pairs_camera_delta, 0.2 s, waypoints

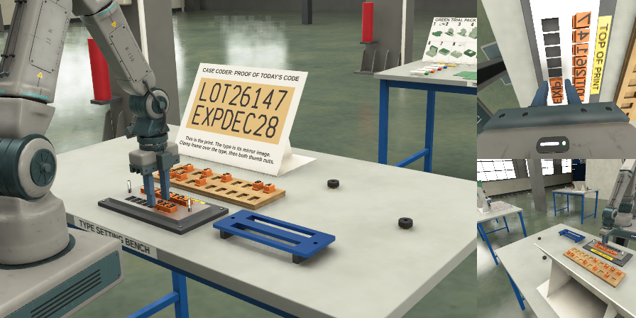R -185 89 1394, 5 95 30, 66 -26 71, 33. Base. Camera 535, -5 -95 -29

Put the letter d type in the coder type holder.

position x=-1 y=-28 z=+14
